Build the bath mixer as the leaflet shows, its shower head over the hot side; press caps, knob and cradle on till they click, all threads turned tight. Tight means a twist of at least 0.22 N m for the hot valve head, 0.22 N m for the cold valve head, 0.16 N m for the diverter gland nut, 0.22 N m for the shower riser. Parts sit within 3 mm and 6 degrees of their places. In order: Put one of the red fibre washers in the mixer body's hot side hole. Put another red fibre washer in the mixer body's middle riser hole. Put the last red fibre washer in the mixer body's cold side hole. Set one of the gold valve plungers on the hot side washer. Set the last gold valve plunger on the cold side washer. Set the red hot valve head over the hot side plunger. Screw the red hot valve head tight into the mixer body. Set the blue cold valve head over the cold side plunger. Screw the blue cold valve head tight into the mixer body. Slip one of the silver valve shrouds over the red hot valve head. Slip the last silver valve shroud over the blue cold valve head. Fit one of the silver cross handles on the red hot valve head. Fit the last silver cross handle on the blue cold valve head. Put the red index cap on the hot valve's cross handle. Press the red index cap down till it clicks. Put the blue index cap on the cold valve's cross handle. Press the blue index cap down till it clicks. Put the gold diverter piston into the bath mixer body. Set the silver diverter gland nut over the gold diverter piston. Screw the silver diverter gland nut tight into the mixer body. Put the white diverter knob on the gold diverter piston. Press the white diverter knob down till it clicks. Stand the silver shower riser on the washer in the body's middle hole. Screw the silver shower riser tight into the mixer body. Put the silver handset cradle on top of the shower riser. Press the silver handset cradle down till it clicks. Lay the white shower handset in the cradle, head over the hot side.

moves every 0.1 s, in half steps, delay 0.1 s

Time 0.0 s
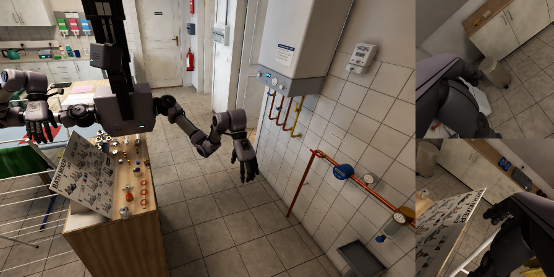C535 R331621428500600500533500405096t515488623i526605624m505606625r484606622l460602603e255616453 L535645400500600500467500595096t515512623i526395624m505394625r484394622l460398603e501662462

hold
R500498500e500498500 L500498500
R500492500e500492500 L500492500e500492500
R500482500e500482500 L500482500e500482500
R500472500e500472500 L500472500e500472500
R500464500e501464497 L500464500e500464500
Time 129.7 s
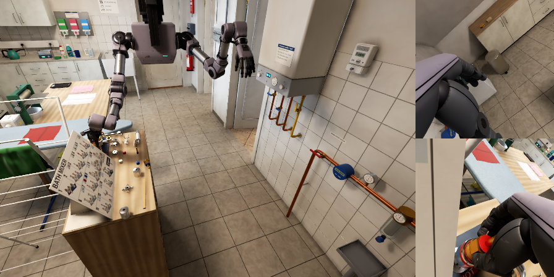C535 R330682491499600500425500566025t514527624i522566625m505566625r488543556l472541550e356619554 L544576520500600500476500597096t515512623i526395624m505394625r484394622l460398603e515593584

Rt499500500i500499500m500499500
Rt500499500i500501500m500501500
hold
R498500499t501500500i500501500m500501500
Rt501500500i500502500m500502500
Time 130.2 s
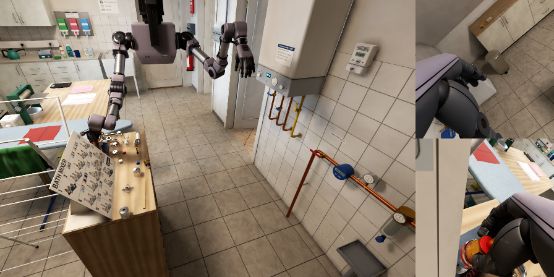C535 R330682491500600500425500566028t513524625i522567625m505568625r488543556l472541550e356619554 L544576520500600500476500597096t515512623i526395624m505394625r484394622l460398603e515593584

Rt501495500i500505500m500505500
Rt501492500i501508501m500508500r500498505l500499504
Rr500497506l501497505
Rt501497500i500504500r500498507l501498506
Rr500499506l500498505
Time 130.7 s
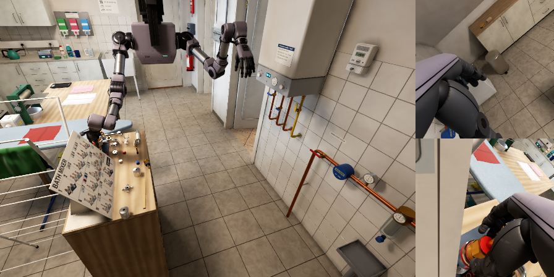C535 R330682491500600500425500566042t514518625i523575626m505575625r488541560l473539554e356619554 L544576520500600500476500597096t515512623i526395624m505394625r484394622l460398603e515593584

hold
Rl500500502
Rr500500501l500500501
R501500498500484500500l500500501
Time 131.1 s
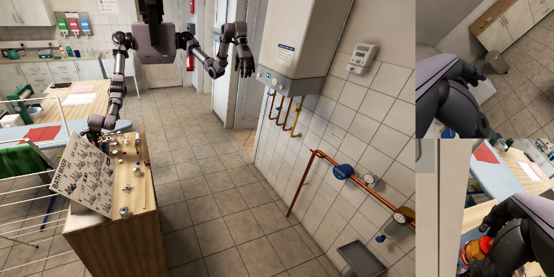C535 R330682491500600500425500566043t515517625i523576625m505576625r489540565l473537558e356619554 L544576520500600500476500597096t515512623i526395624m505394625r484394622l460398603e515593584

R501500498500458500500
R502502501500432500500
R502502501500414500500
R503502499500408500500
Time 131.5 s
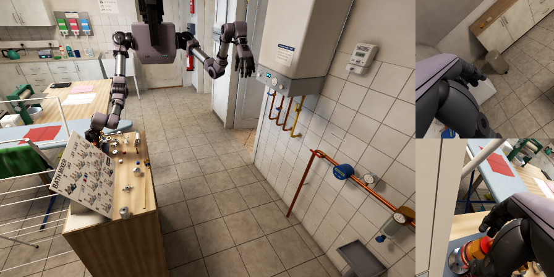C535 R330682490500600500406500535043t515517625i523576625m505576625r489540566l473537559e355629566 L544576520500600500476500597096t515512623i526395624m505394625r484394622l460398603e515593584

R503500499500404500500
R502500501498404499500
R501500503498404499500
R502500501500404500500
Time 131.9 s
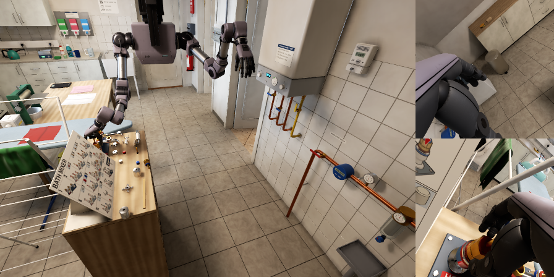C535 R331682491500600500406500467043t515517625i523576625m505576625r489540566l473537559e349638583 L544576520500600500476500597096t515512623i526395624m505394625r484394622l460398603e515593584

R502500501500402500500
R502500501498402499500
R501500503498402499500
R499500502499404497500
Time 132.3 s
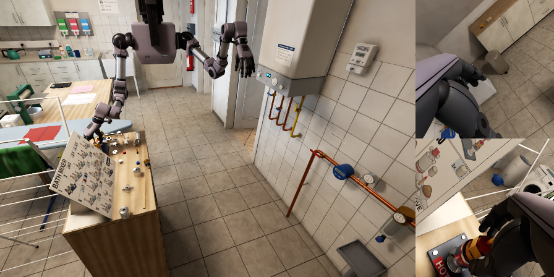C535 R331682491499600500449500414043t515517625i523576625m505576625r489540566l473537559e336640595 L544576520500600500476500597096t515512623i526395624m505394625r484394622l460398603e515593584

R499500502499402497500
R499500502499402497500
R499500502501404498500
R498500499501412498500
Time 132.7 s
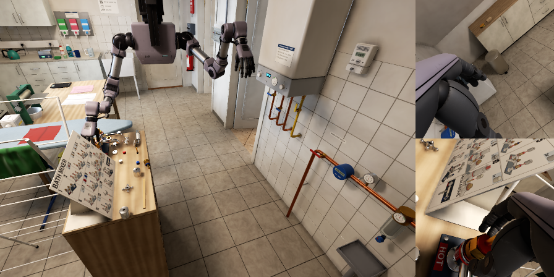C535 R331682492499600500518500402043t515517625i523576625m505576625r489540566l473537559e318634596 L544576520500600500476500597096t515512623i526395624m505394625r484394622l460398603e515593584

R498498499500426496500
R500498500500446496500
R500500500501474498500
hold
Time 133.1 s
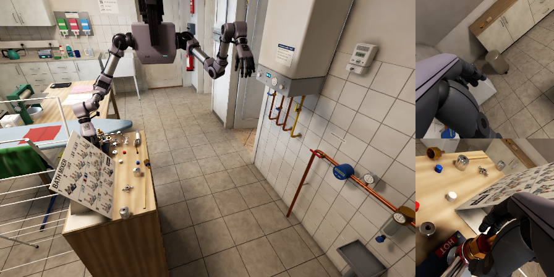C535 R331682491499600499561499421043t515517625i523576625m505576625r489540566l473537559e311629591 L544576520500600500476500597096t515512623i526395624m505394625r484394622l460398603e515593584

hold
hold
Rt500502500i500499500m500498500
Rt500506500i500496500m500495500
Rm500495500
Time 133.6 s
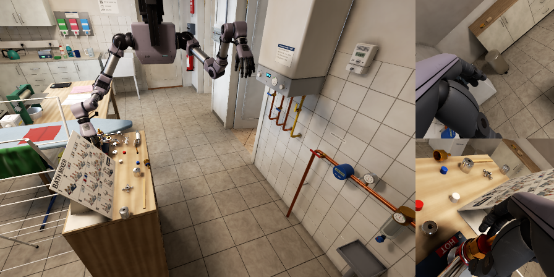C535 R331682492500600499561500421042t515518625i523575625m505575625r489540566l473537559e312629591 L544576520500600500476500597096t515512623i526395624m505394625r484394622l460398603e515593584

Rt500505500i500496500m500495500
Rt500505500i500496500m500495500
Rt500504500i500496500m500495500
Rt500505500i500496500m500495500
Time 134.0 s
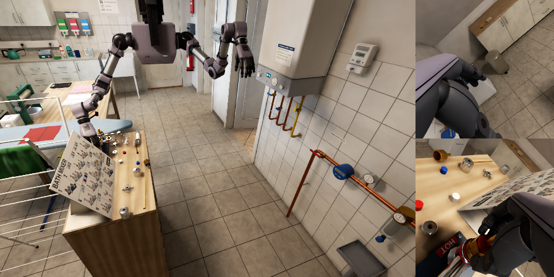C535 R331682492500600499561500421031t515524625i523571625m505569625r489540566l473537559e311629590 L544576520500600500476500597096t515512623i526395624m505394625r484394622l460398603e515593584

Rt500499500i500496500m500500499
Ri500496500m500500499
Ri500496500
Rt501510498i500497499m500496499
Rt502528491i499489496m500488496r500500498l500500498
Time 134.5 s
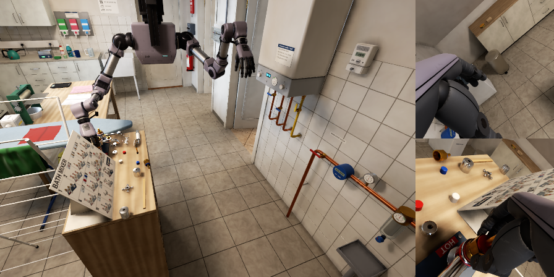C535 R331682491500600499561500421027t515524625i522565625m505568625r489540566l473537559e312629590 L544576520500600500476500597096t515512623i526395624m505394625r484394622l460398603e515593584

R499500502t505543481i498481492m500480491r500500497
Rt505543480i498479492m500480491l500500497
R500498500500504500500t504534486i499482494m500484493r500500497
R501498498500526500500t505531488i499484495m500485494r500500497l500500498
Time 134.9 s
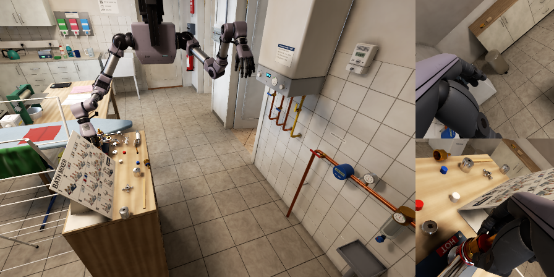C535 R331682492500600499560500420023t514528624i522565625m505567625r489540563l473537556e311629591 L544576520500600500476500597096t515512623i526395624m505394625r484394622l460398603e515593584

R501500498500550500500l500500498
R501500498500572500500r500500497l500500498
R502500497500582500500t506536484i498481493m500483492l500500498
R502500497500586500500t506540481i498479492m500481491r500501497l500501498
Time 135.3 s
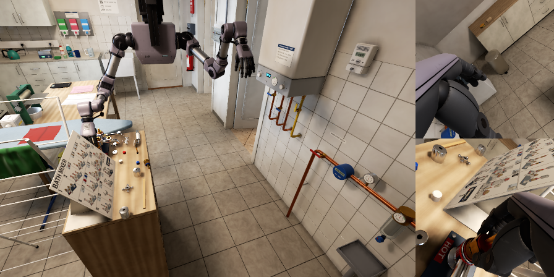C535 R331682492500600500518500402023t514528624i522565625m505566625r489540559l473537554e319634596 L544576520500600500476500597096t515512623i526395624m505394625r484394622l460398603e515593584

R500500496500588500500t507543478i498477491m500479490l500501498
R500500496499588502500r500501498l500501498
R498500495499586502500i498478491r500501499
R498500495500586500500r500501499l500501499
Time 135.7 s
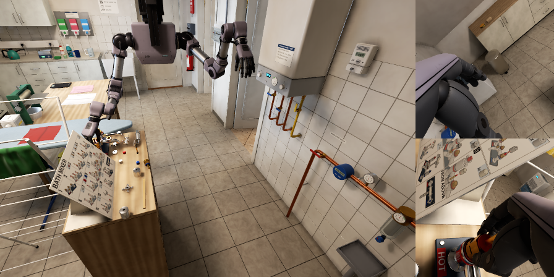C535 R331682491500600500464500407022t513528624i522565625m505566625r488541557l473539552e331639596 L544576520500600500476500597096t515512623i526395624m505394625r484394622l460398603e515593584

R498500495502586501500
R498500495502588501500
R497500494501588503500t509544477r500501499l500501499
R496500495499588502500
